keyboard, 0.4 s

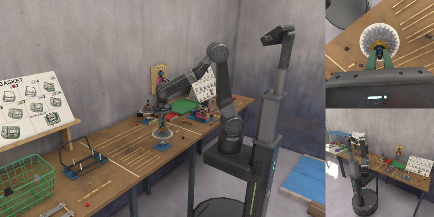R -10 650 1342, 0 100 -1, -92 0 -38, 16. Base. Camera 812, 0 38 93, 100 1 0

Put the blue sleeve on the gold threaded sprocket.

> a1 f1 z10
